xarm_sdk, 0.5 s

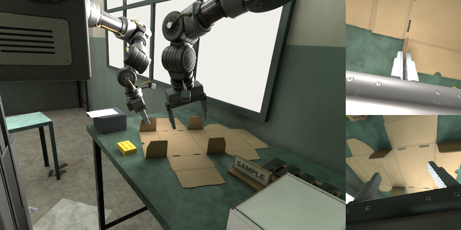R 440 -33 139, 32 9 -94, -93 21 -29, 100. L 380 206 51, 40 -9 -91, -22 -98 0, 5. Base. Camera 95 -570 372, 44 84 -33, 89 -45 6
right.set_servo_cartesian([440.5, -32.8, 139.2, -162.9, 8.7, -100.0])
right.set_gripper_position(769)
left.set_servo_cartesian([380.3, 206.3, 50.7, -180.0, -24.1, -12.6])
left.set_gripper_position(35)
base.move(0.0, 0.0, 0.0)

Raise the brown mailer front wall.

right.set_servo_cartesian([440.2, -33.0, 139.1, -162.9, 8.7, -100.0])
left.set_servo_cartesian([387.6, 205.7, 55.6, -179.7, -16.2, -12.7])
left.set_gripper_position(0)
